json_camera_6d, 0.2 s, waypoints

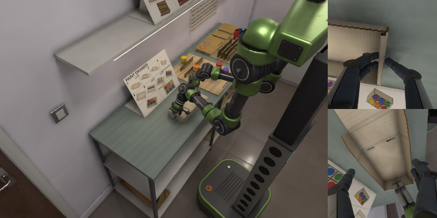R 179 -96 1592, -18 79 58, 55 57 -61, 126, tips 0 -72 145, 12 72 146, -12 73 146. L 79 46 1537, -5 51 86, -62 66 -42, 12, tips 0 14 145, 12 -14 147, -12 -15 147. Base. Camera 2062, -2 -68 -74
{"right": {"position": [0.179, -0.096, 1.592], "rotation": [0.818, -0.208, 0.537, 0.546, 0.573, -0.611], "gripper": 0.126, "thumb": [0.000, -0.072, 0.145], "index": [0.012, 0.072, 0.146], "middle": [-0.012, 0.073, 0.146]}, "left": {"position": [0.079, 0.046, 1.537], "rotation": [0.781, 0.559, -0.279, -0.623, 0.657, -0.425], "gripper": 0.012, "thumb": [0.000, 0.014, 0.145], "index": [0.012, -0.014, 0.147], "middle": [-0.012, -0.015, 0.147]}, "base": [0.000, 0.000, 0.000]}

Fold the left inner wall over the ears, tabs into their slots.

{"right": {"position": [0.177, -0.099, 1.592], "rotation": [0.900, -0.031, 0.435, 0.362, 0.610, -0.705], "gripper": 0.108, "thumb": [0.000, -0.060, 0.145], "index": [0.012, 0.060, 0.146], "middle": [-0.012, 0.061, 0.146]}, "left": {"position": [0.081, 0.017, 1.511], "rotation": [0.739, 0.594, -0.320, -0.674, 0.644, -0.361], "gripper": 0.020, "thumb": [0.000, 0.019, 0.145], "index": [0.012, -0.017, 0.147], "middle": [-0.012, -0.019, 0.147]}, "base": [0.000, 0.000, 0.000]}
